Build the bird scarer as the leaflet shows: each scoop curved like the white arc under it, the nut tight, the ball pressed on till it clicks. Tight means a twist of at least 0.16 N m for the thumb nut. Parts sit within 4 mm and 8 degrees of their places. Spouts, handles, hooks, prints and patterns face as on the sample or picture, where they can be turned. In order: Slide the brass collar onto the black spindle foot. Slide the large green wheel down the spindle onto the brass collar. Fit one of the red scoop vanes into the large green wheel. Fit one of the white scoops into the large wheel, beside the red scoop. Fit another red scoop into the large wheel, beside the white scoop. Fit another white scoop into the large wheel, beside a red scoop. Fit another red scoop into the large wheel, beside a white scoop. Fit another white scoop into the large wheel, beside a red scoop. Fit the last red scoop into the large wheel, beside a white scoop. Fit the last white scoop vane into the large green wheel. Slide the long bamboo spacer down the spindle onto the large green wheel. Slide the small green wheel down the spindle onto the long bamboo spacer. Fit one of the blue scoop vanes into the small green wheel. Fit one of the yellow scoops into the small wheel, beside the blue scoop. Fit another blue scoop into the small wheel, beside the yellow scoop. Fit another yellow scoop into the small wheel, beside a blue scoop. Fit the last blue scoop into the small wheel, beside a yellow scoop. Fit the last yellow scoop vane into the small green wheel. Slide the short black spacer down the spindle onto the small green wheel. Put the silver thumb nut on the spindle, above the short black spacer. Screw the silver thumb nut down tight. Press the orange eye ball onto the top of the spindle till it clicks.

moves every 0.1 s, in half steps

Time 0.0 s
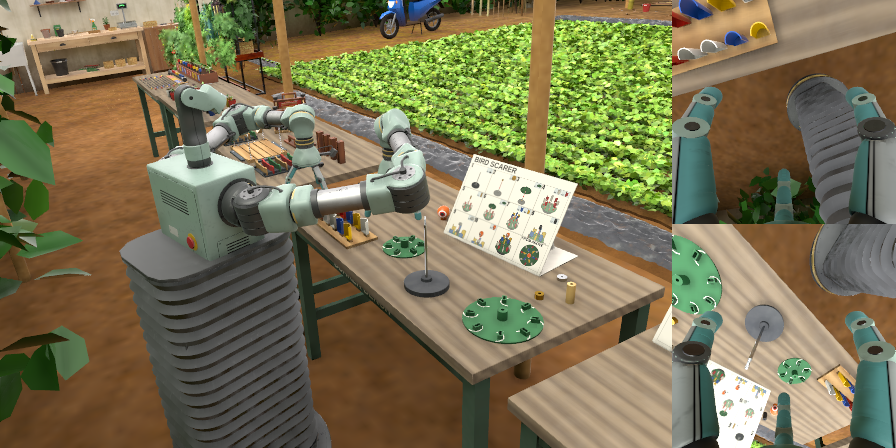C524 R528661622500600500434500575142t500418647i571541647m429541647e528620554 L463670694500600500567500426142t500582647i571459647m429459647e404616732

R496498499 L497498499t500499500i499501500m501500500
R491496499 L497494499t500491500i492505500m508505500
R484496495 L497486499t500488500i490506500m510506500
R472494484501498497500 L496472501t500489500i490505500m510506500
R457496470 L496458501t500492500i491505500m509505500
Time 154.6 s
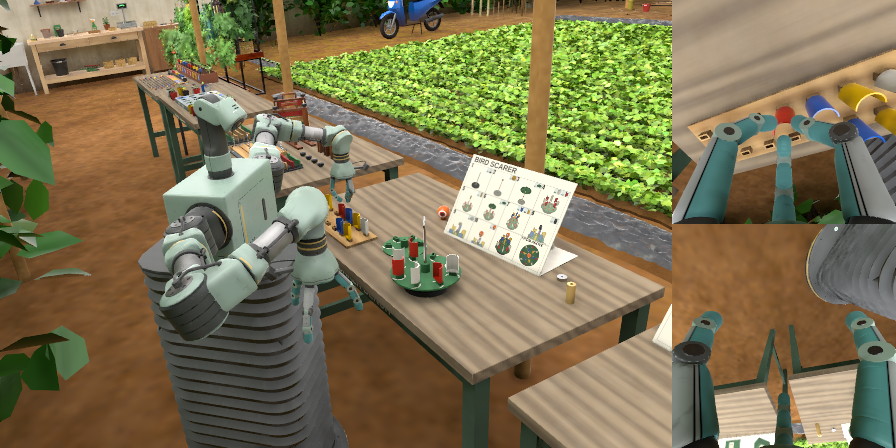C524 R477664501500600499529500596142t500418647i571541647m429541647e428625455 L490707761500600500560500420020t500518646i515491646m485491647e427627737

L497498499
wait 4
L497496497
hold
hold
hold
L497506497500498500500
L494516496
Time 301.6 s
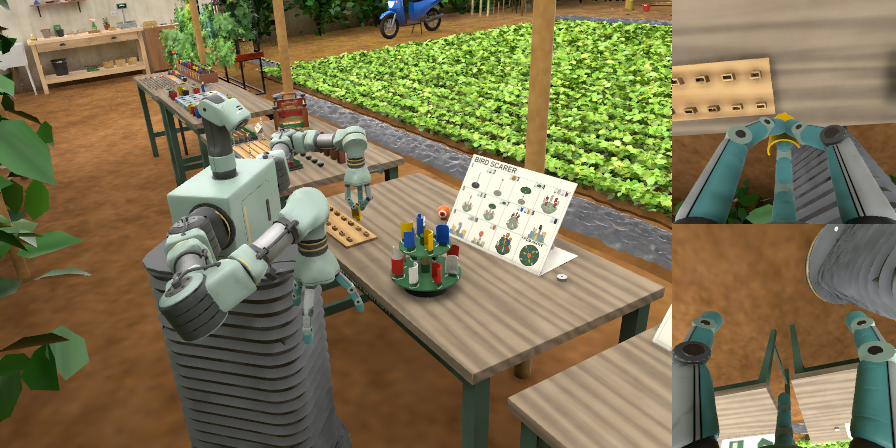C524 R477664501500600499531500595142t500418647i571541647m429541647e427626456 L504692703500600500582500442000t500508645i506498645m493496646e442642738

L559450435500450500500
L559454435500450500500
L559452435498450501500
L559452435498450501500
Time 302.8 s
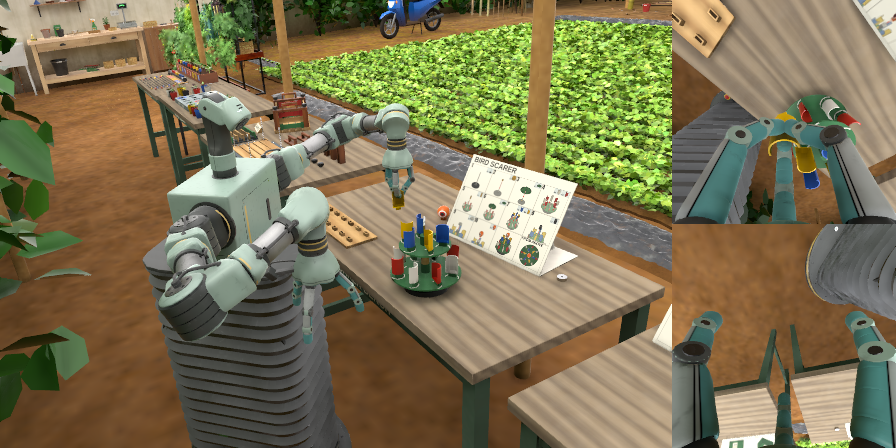C524 R477664501501600499531500595142t500418647i571541647m429541647e427625456 L536669670500600500596500526000t500508645i506497645m492496646e490630722

L560454434499450498500
L560458434500450500500t500490494i484500492m519515485
L562462431500452500500
L564470431500452500500
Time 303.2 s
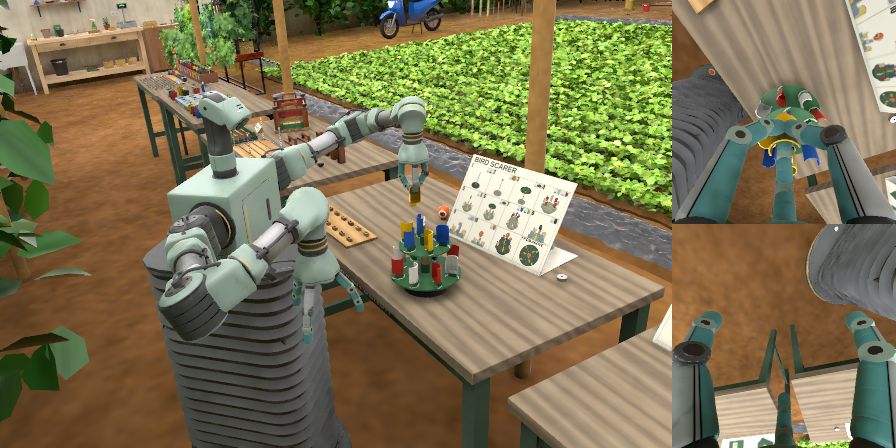C524 R477664501501600499531500595142t500418647i571541647m429541647e427625456 L547662658500600500585500553000t500508645i506497645m492496646e502625712

L564478431499452498500
L560496434499458498500
L554514440499466498500
L543538452500480500500
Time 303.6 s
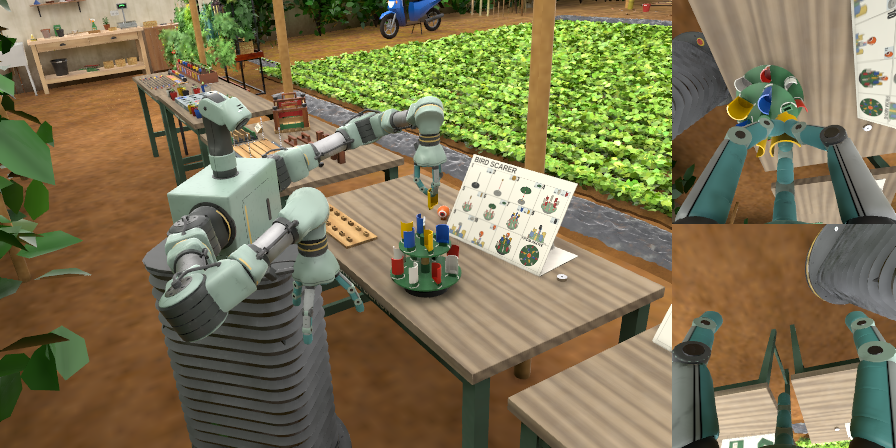C524 R477664500501600499531500595142t500418647i571541647m429541647e427625456 L557662647500600500570500571000t500508645i505496645m491497646e512624700

L531554465500490500500i485500493m521513484
L517554482
L506544492
L499524498
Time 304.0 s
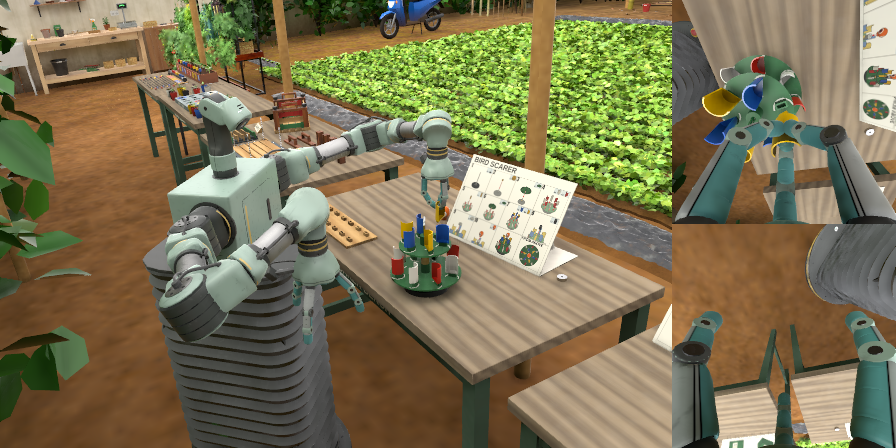C524 R477664500501600500531500595142t500418647i571541647m429541647e427625456 L561671644500600500568500573000t500508644i505496645m491498646e516629695

Lt499491495m522512483
L498500501
Lt499491495i487502493m523511483
hold
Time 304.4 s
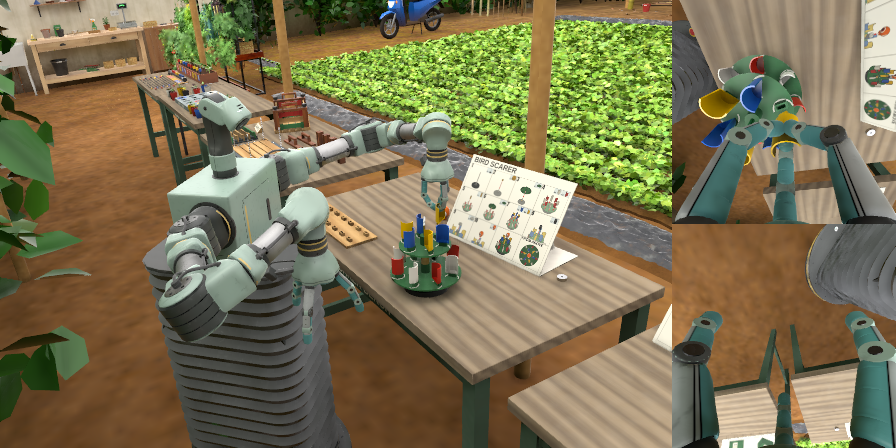C524 R477664500501600500531500595142t500418647i571541647m429541647e427625456 L561672644500600500568500573000t500508644i505496645m491498646e516630696

hold
Lt499491496
Lt499492496m524511483
Lt499492496
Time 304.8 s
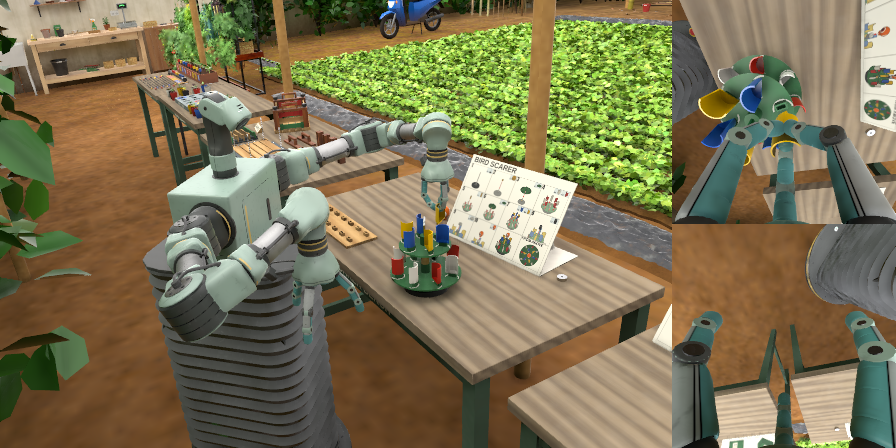C524 R477664500501600500531500595142t500418647i571541647m429541647e427625456 L561672644500600500568500573000t500508645i505496645m491498646e516630696

Lt499492495
Lt499492495
Lt499492495i487503493
L498502501496508501500t498492496m524510483
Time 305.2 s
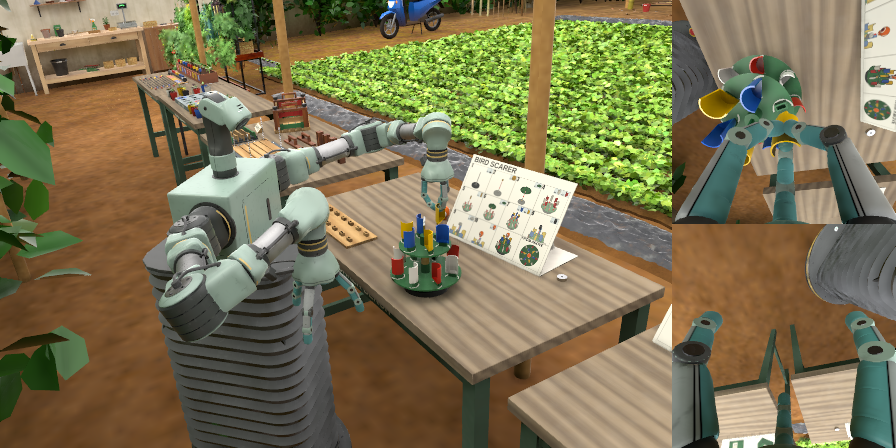C524 R477664500501600500531500595142t500418647i571541647m429541647e427625456 L561672644500600500568500573000t500508644i505496645m491498646e516630696

L499508503492516502500t498492496m524510482
L499518504487526504500t498492496m525510482
L498526507485532505500t498492496i488503493
L499532504487530504500t498492495
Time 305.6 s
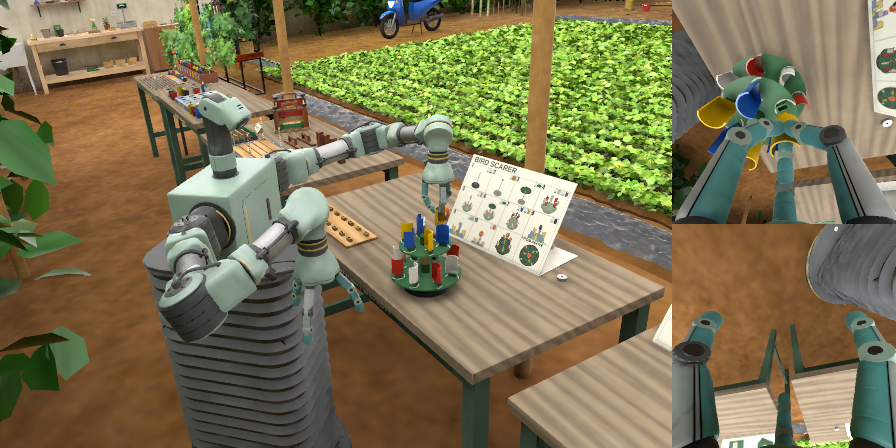C524 R477664500501600500531500595142t500418647i571541647m429541647e427625456 L561676644497600493578506562000t500508645i505496645m492497646e515632697

L497536505490522503500t498492496
L499534503494512502500t498492496
L496530501t498493496
L497526499t498492496
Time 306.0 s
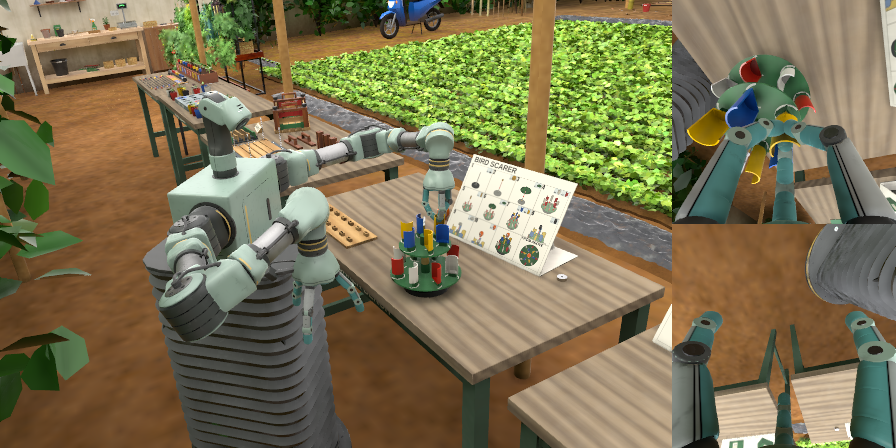C524 R477664500501600500531500595142t500418647i571541647m429541647e427625456 L561682645495599490583510556000t500507645i505496645m492497646e514636699

L497526499t498492496m525510482
L498526501t498492496i487504493
L498528501t498490494i484505491m526511480
Lt498488493i482506489m528511478
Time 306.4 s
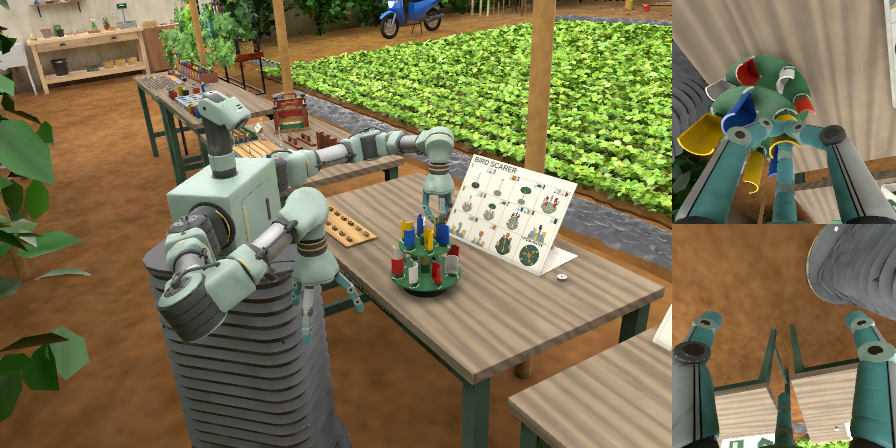C524 R477664500501600500531500595142t500418647i571541647m429541647e427625456 L561685645496599490583509556000t500507644i505496645m492497646e514638699

L497516499t498487492i481507488m529512477
L496514499t498488493
Lt498488493
Lt498488493
L496512499t498488493
L496502499t498488493
L496488499t498488493
L496466499t498488493m529512477
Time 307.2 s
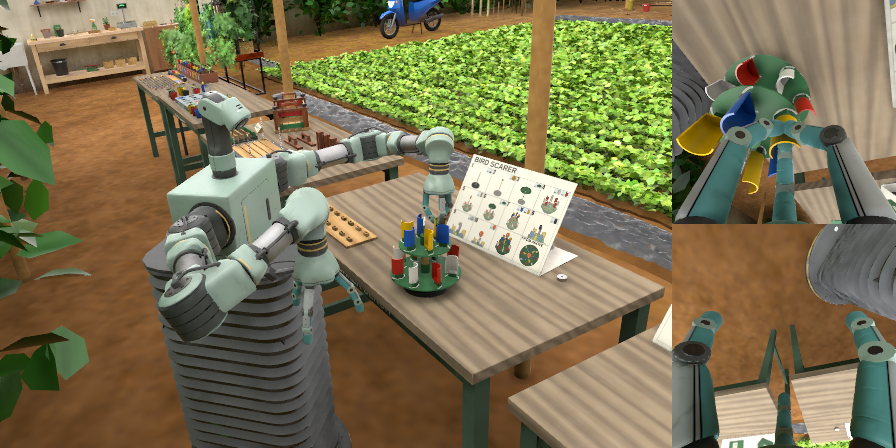C524 R477664500501600500531500595142t500418647i571541647m429541647e427625456 L561684645495599490583509556000t500507644i505496645m492497646e514638699

L496442499t498488493
L496436501t498494497i487503493m524509484
L496440501t498492496i485504492m526510482
L496462501t498490494i482505489m528511479
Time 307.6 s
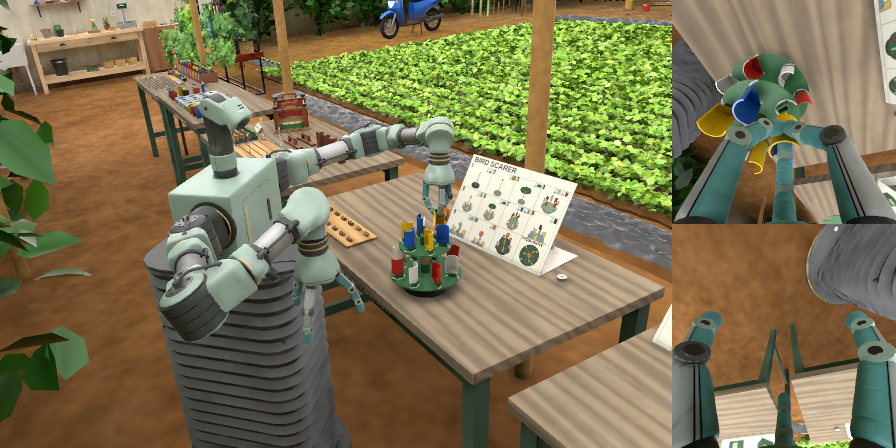C524 R477664501501600499531500595142t500418647i571541647m429541647e427625456 L561676644495599490583509556000t500507645i506496645m492496646e514633699

Lt498494496i487502493m525509482
Lt498494496m524509483
Lt498494497
L498498501t498494497m526510481
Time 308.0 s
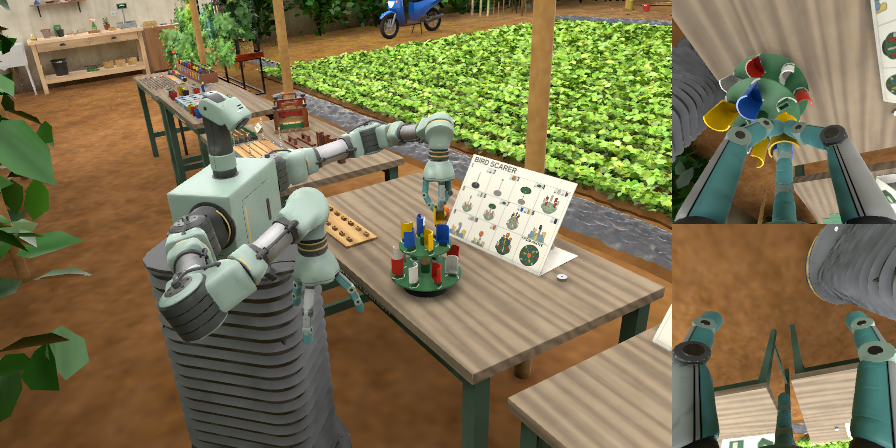C524 R477664500501600500531500595142t500418647i571541647m429541647e427625456 L561674644495599490583510556000t500507644i506496645m492496646e514632698

Lt498494497
Lt498494497
Lt498494497
Lt498494497
L498496501t498494497
L498490501t498494497
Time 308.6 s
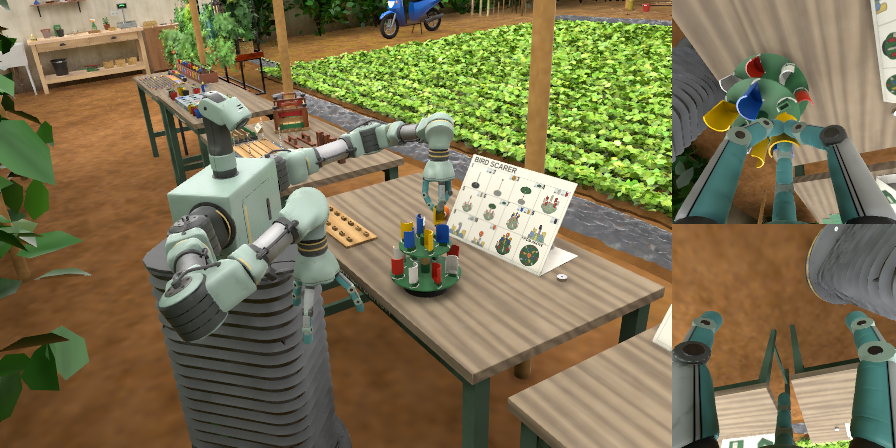C524 R477664500501600500531500595142t500418647i571541647m429541647e427625456 L561674645495599490583510556000t500508645i506496645m492496646e514632698

L496482501501496497500t498494497
L496478499503490497500t498494497
L494482500504486494500t498494497
L496494499503486495500t498494497
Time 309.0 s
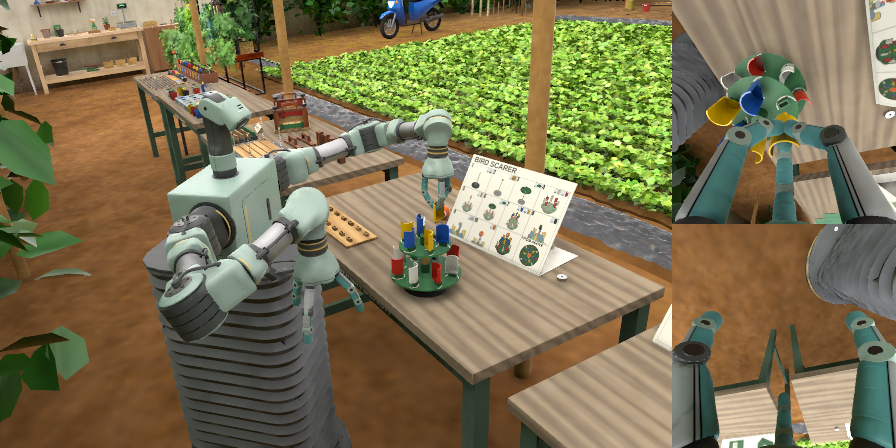C524 R477664500501600500531500595142t500418647i571541647m429541647e427625456 L560671644498600492580507560000t500508645i506496645m492496646e514630698

L496508499t498494497
Lt498494497
L498506501t498494497
Lt498494497
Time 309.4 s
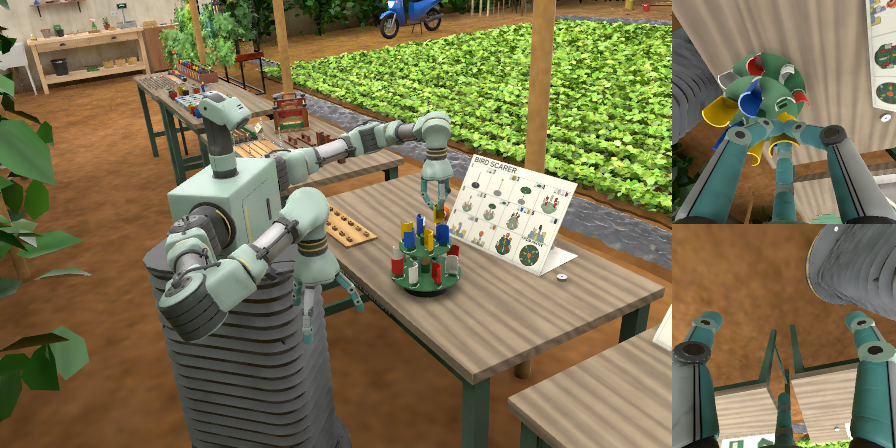C524 R477664501501600499531500595142t500418647i571541647m429541647e427625456 L560673645499600492578506562000t500508645i506496645m492496646e514631699

Lt498494497
Lt498494497
Lt498494497
Lt498494497
Lt498494497
Lt498494497m526509482
Lt498494497
Lt498494497
L498498501t498494497
L500506500503500501500t498494497
L500518500503500503500t498494497i486502493
L502532499t498494497
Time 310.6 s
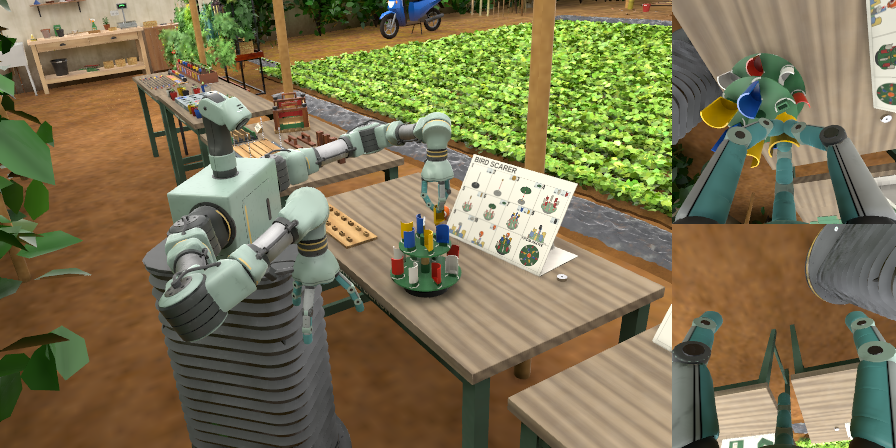C524 R477664501501600499531500595142t500418647i571541647m429541647e427625456 L561674644498600493578506562000t500507645i506496645m492496646e514632698

L500540500503500503500t498494497
L500540500t498494497
L498534501t498494497
L498530501t498494497
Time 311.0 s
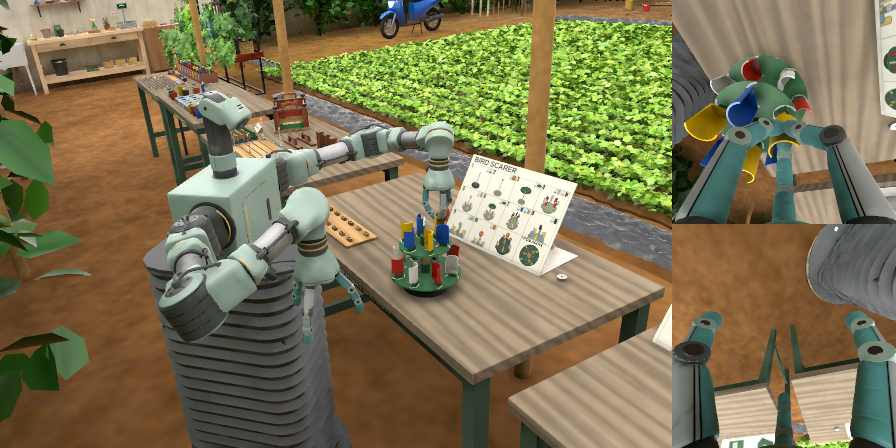C524 R477664500501600500531500595142t500418647i571541647m429541647e427625456 L561681644496600494578506562000t500507645i506496645m492496646e515635698

L496526501t498494497
L496526501t498493497i485503492m526510481
L497526499t498491495i483504490m528511479
L497522499t498489494i480505488m529511478
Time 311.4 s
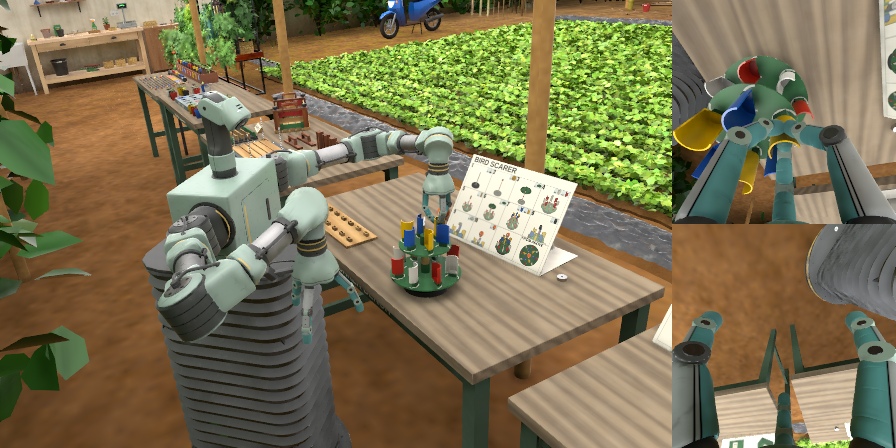C524 R477664500501600500531500595142t500418647i571541647m429541647e427625456 L561684645497600494578506562000t500507645i506496645m492496646e514637698

Lt498489493i479506487m530512477
Lt498489494
Lt498489494
Lt498489494
Lt498489494
L496502501t498490494
L496490501t498490494
L498466501t498490494
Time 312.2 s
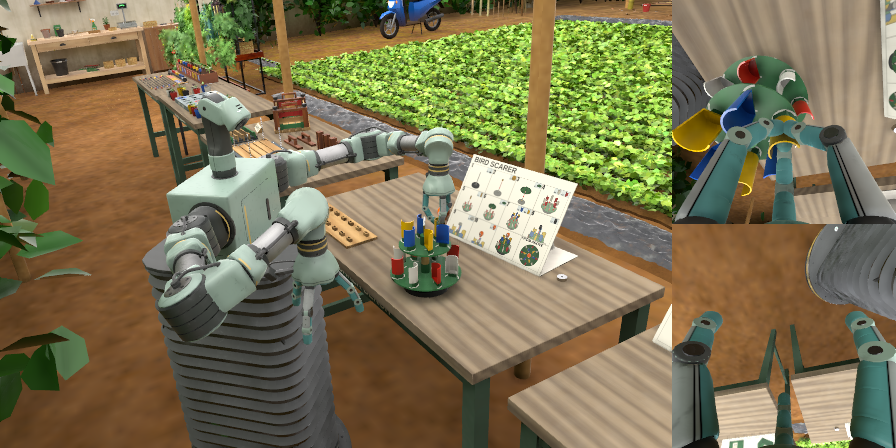C524 R477664500501600500531500595142t500418647i571541647m429541647e427625456 L561684644497600494578506562000t500507644i506496645m492496646e515637698

L498444501t498490494m530512476
L498434501t498495497i485502492m524509483
L496440501t498493496i483503490m526510481
L496460499t498491495i481505488m528511479
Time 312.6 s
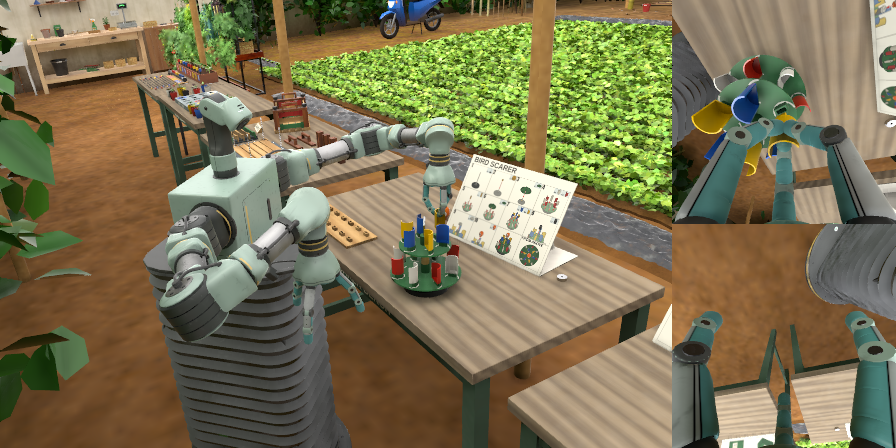C524 R477664501501600499531500595142t500418647i571541647m429541647e427625456 L561676644497600494578506562000t500507644i506496645m492496646e515632697

Lt498495498i486502493m525509483
Lt498495498m524508484
Lt498495497m524509483
Lt498494497m526510481
